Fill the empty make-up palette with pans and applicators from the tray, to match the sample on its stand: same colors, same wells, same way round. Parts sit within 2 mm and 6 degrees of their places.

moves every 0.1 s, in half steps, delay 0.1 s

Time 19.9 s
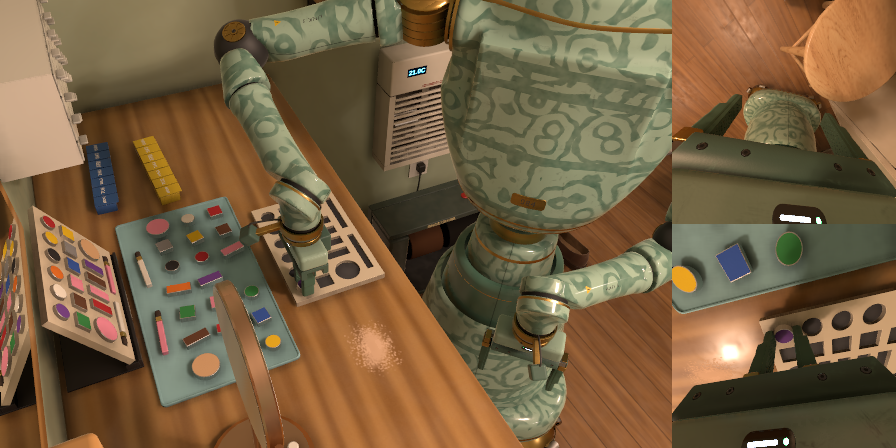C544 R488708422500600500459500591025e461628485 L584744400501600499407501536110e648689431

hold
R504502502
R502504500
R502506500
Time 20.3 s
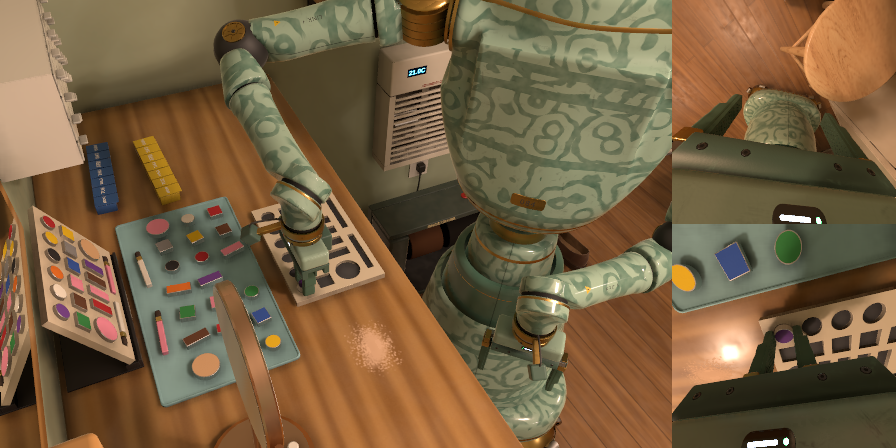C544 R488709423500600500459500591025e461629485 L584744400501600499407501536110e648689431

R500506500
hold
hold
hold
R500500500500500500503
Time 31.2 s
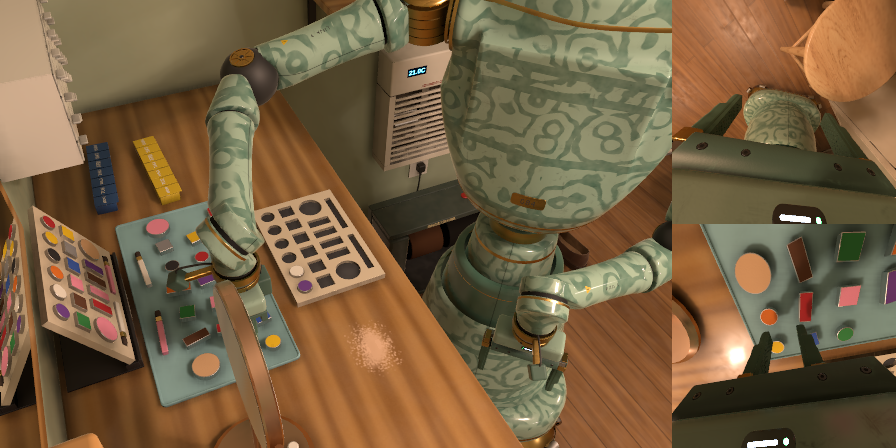C544 R465703392501600501459500591035e468631461 L583744400501600499407501536110e648688431

R491508485
R496504496
R498502500
hold
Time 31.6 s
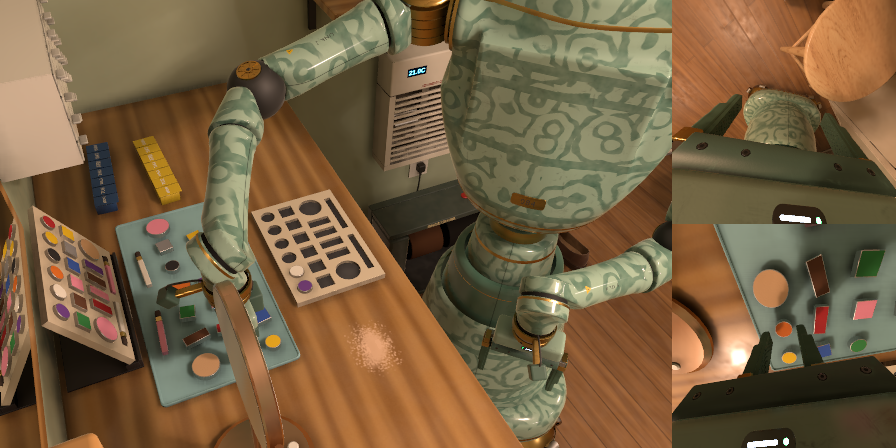C544 R464705388501600500459500591035e469632459 L584744400501600499407501536110e648688431

R500500500
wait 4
R502500502
hold
R500498502
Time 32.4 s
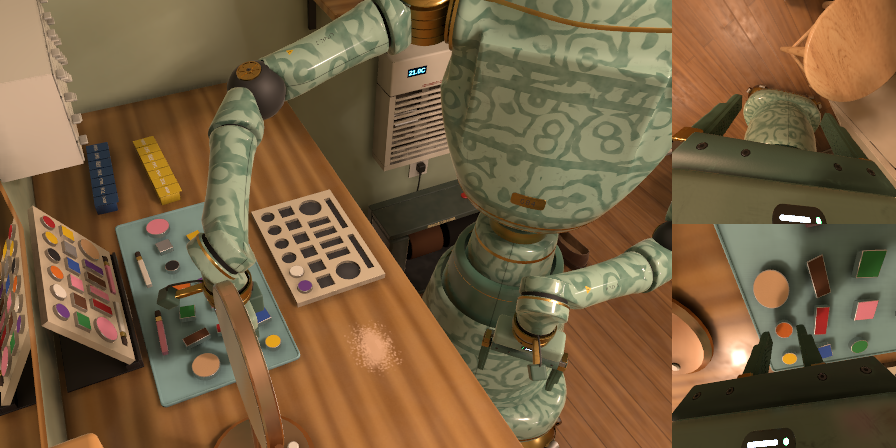C544 R464705389500600500459500591035e469632459 L584744400501600499407501536110e648688431

R500498502
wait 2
R500506500
R500514500
R500516500
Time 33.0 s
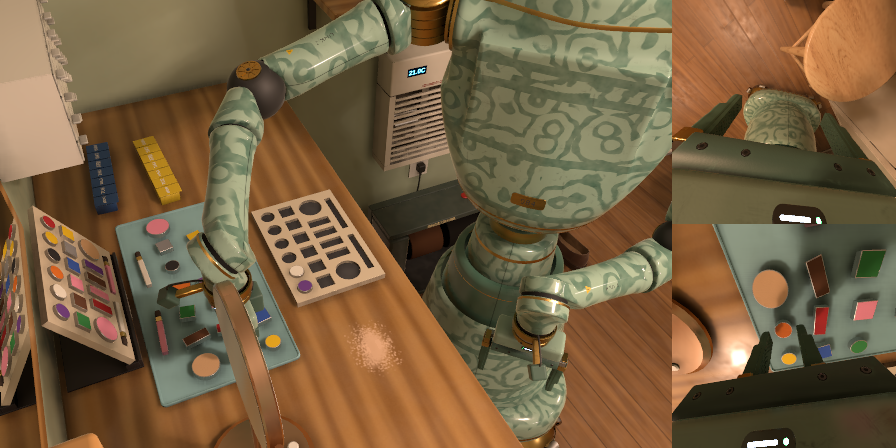C544 R464706389500600500459500591035e470633459 L584744400501600499407501536110e648688431

R500514500
hold
R502504502
R502502502500500502489
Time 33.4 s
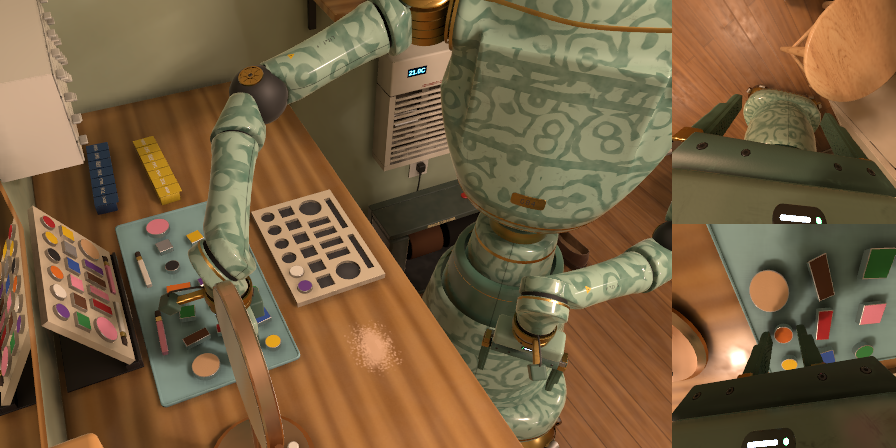C544 R464709389500600500459500591035e470634458 L584744400501600499407501536110e648688431

hold
R500498500500500500497
R500488500
R500474502
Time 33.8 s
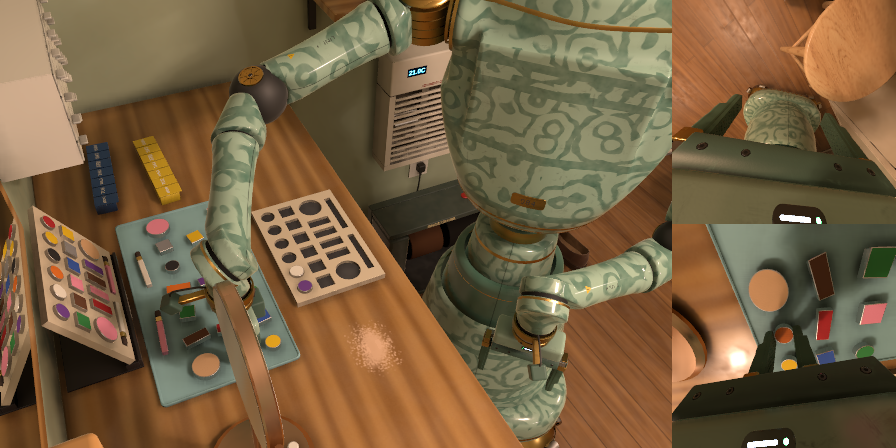C544 R464709389500600500459500591025e470634458 L584744400501600499407501536110e648688431

R506470519500500500496
R514476540500500500508
R522480566e470476563
R530482587
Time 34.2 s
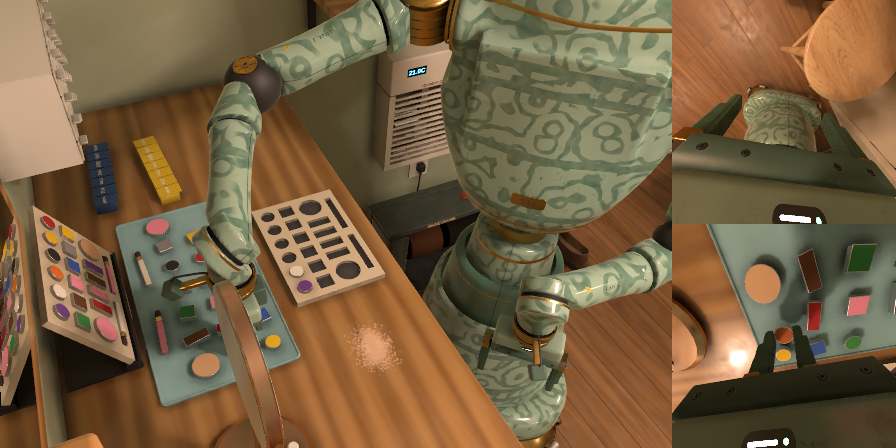C544 R465704394499600500459500591025e465630467 L584744400501600499407501536110e648688431

R534486600
R536494602
R534498602
R534502602
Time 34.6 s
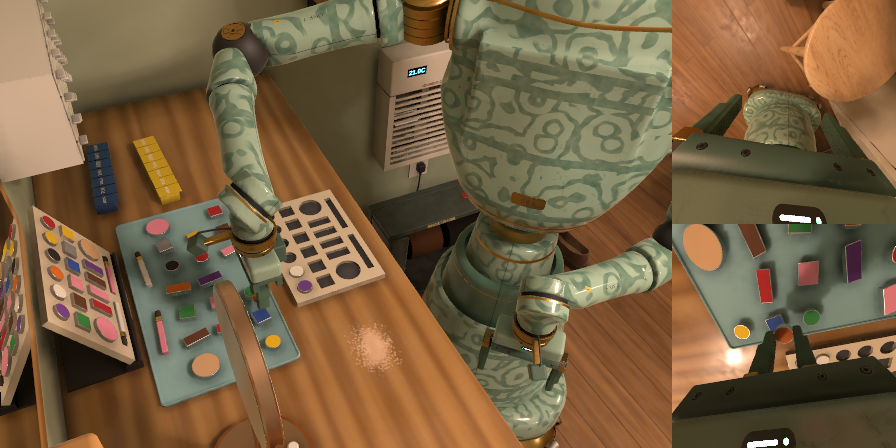C544 R472701415499600499459500591025e460625487 L584744400501600499407501536110e648688431

R533508598
R531512590
R525516571
R517516550
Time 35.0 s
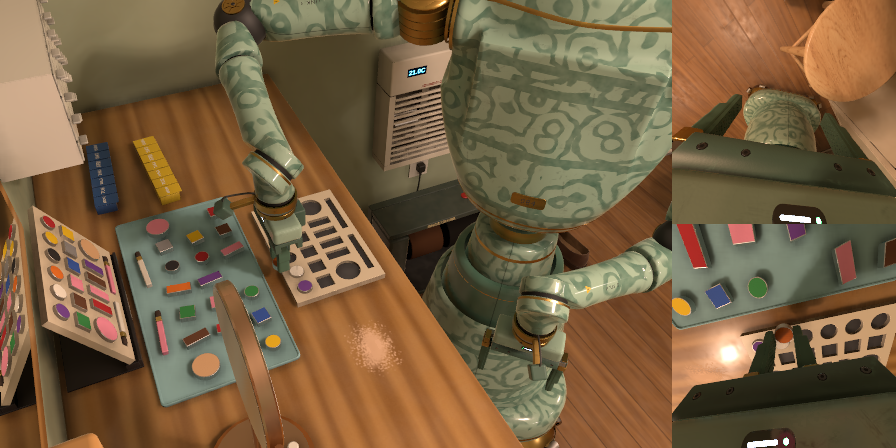C544 R479703435499600500459500591025e460622501 L584744400501600499407501536110e648688431

R509512527
R505508513
hold
R502500502
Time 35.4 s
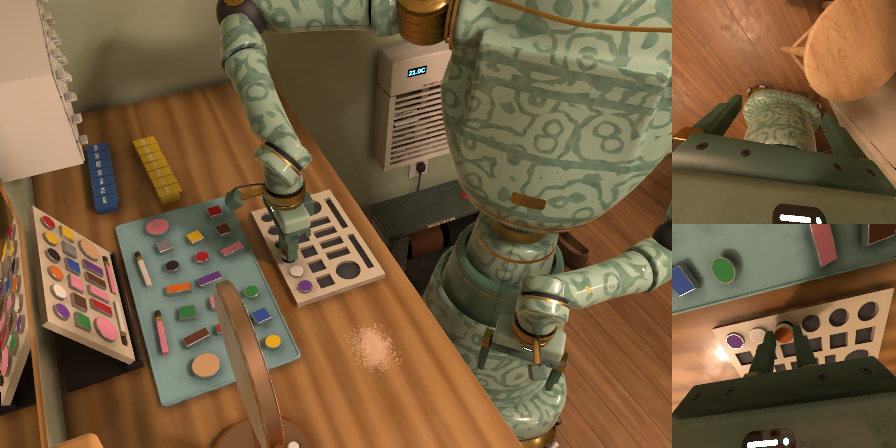C544 R480706440500600500459500591025e460622504 L584744400501600499407501536110e648688431

hold
hold
R500504502
R498508502
R498510502
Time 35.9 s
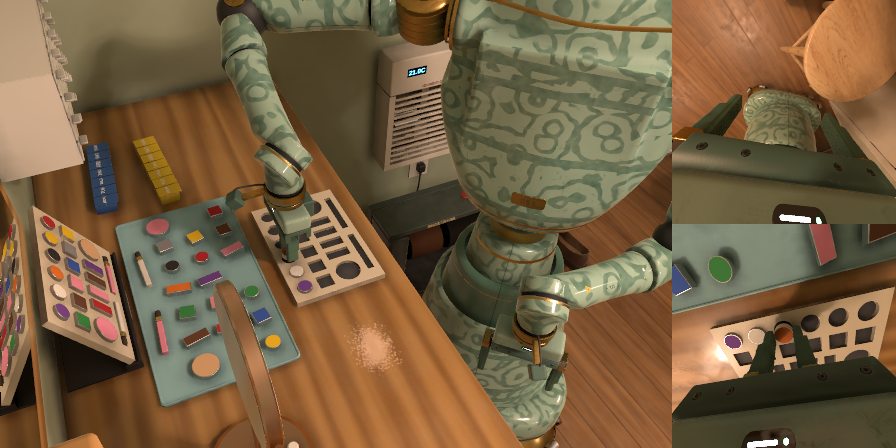C544 R480706440500600500459500591025e460622504 L584744400501600499407501536110e648688431

R500510500
R502510500
R500510502
hold
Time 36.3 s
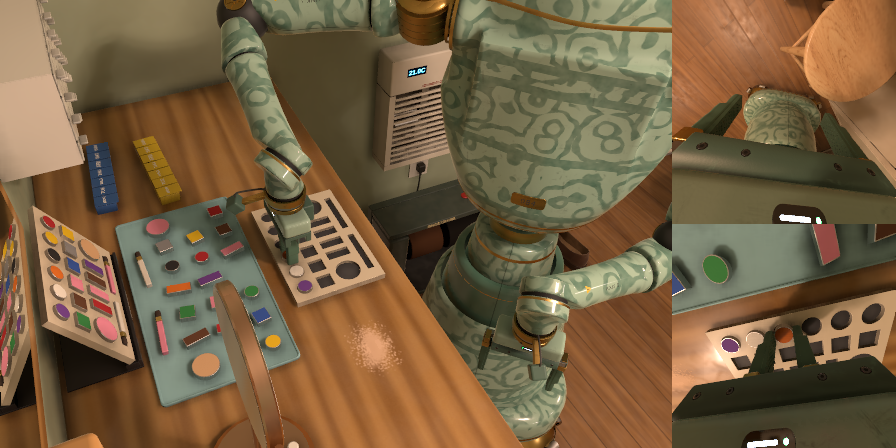C544 R480709440500600500459500591025e460623503 L584744400501600499407501536110e648688431

R500502500
hold
hold
R500500500
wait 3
R500500500500500500510
R500500500500500500504
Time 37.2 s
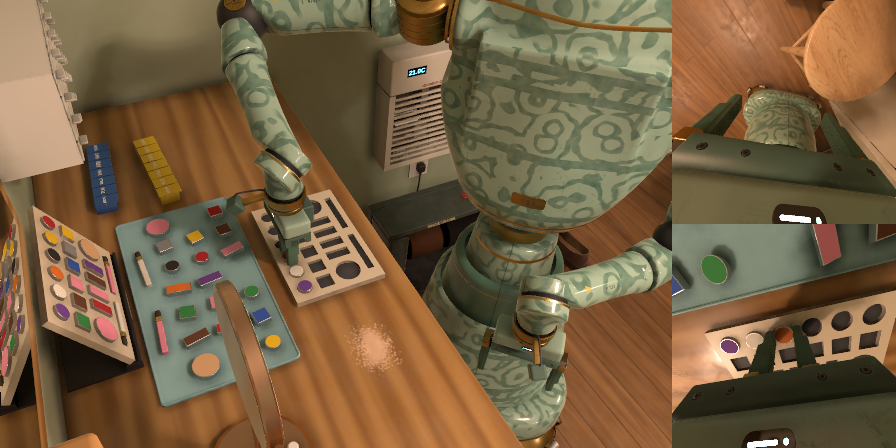C544 R480709440500600500459500591033e460623503 L584744400501600499407501536110e648688431

R500496500
R500484500
R492474499
R472474497
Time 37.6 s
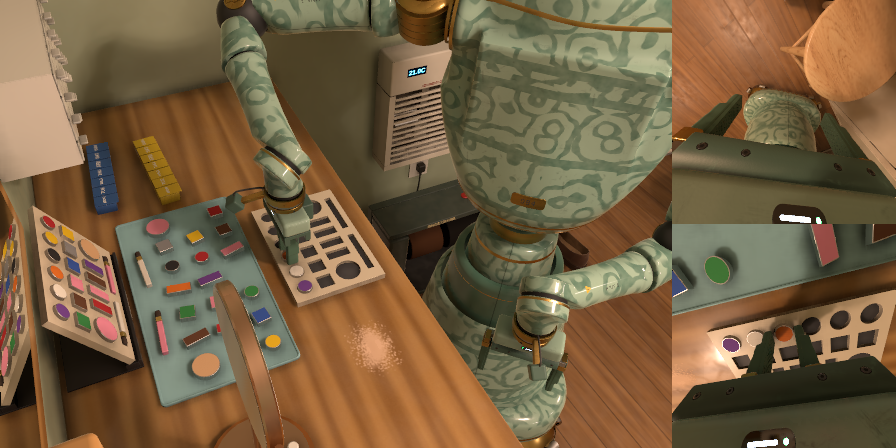C544 R479706440500600500459500591029e460622504 L584744400501600499407501536110e648688431

R448478495
R422480492
R406484491500500500506
R399488488
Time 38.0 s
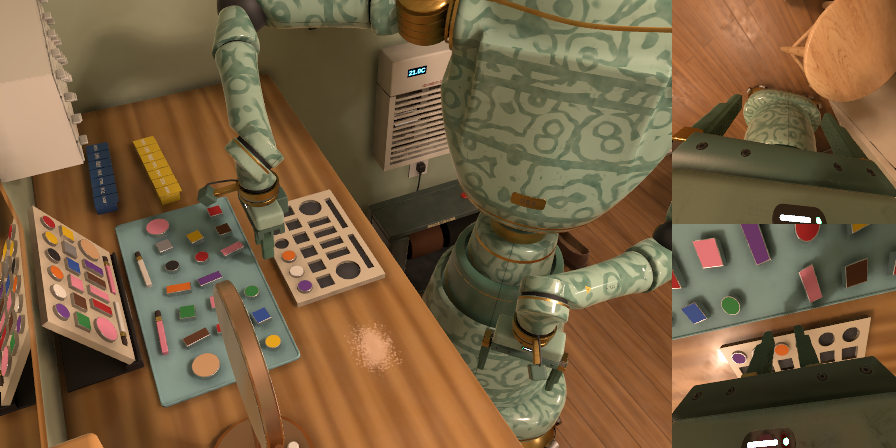C544 R464702438500600500459500591031e460620506 L584744400501600499407501536110e648688431

R397494488
R397498488
R400504490
R408508491
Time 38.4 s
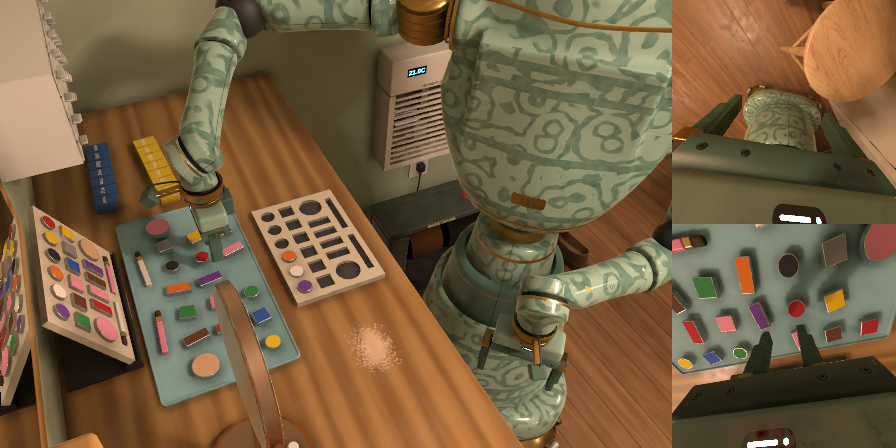C544 R442702435501600500458500591035e460621501 L584744400501600499407501536110e649688431

R420512492
R440516494
R462514496
R480510498
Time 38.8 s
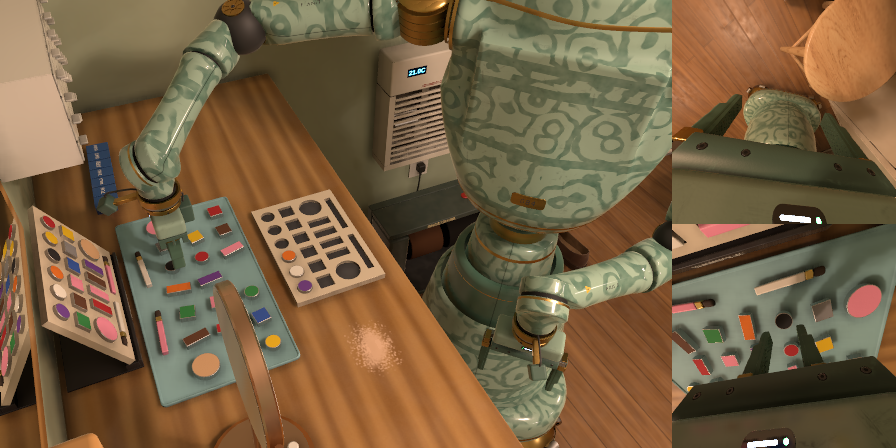C544 R429705434501600500459500591035e460625495 L583744400501600499407501536110e649688431

R492504499
hold
R500500500
hold
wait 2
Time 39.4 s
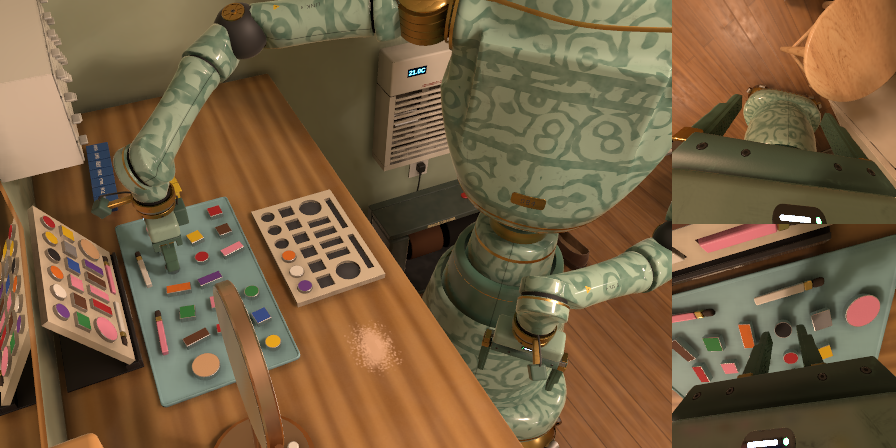C544 R428705434500600500459500591035e460625494 L584744400501600499407501536110e648688431

R502508500
R502518500
R500518500
R500514500
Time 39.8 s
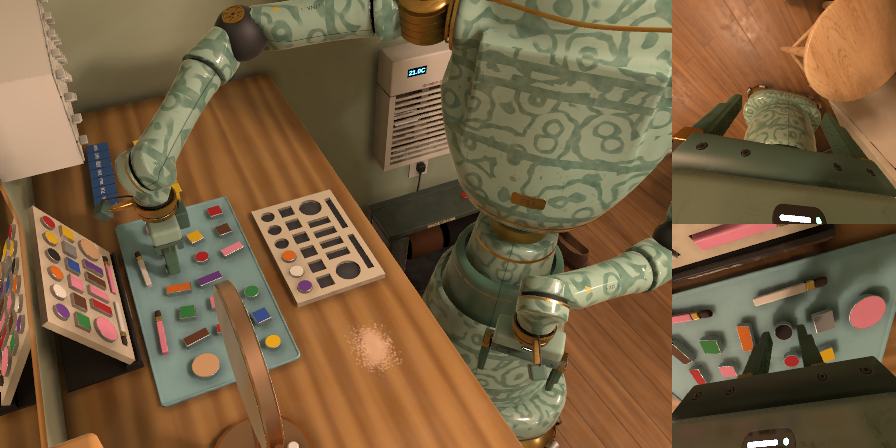C544 R428708434500600500459500591035e460626493 L583744400501600499407501536110e648688431

R502508500
R502504500
hold
hold
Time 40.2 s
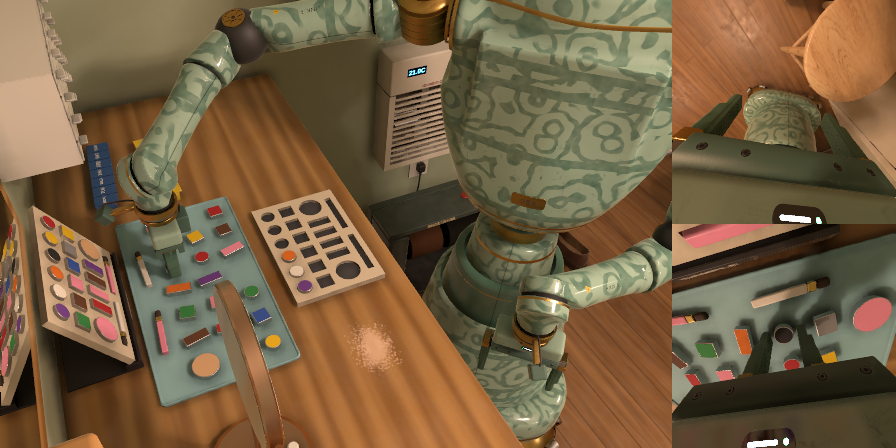C544 R428710434500600500459500591035e460627493 L583744400501600499407501536110e648688431

R500498500500500500489
hold
hold
R500498500500500500497
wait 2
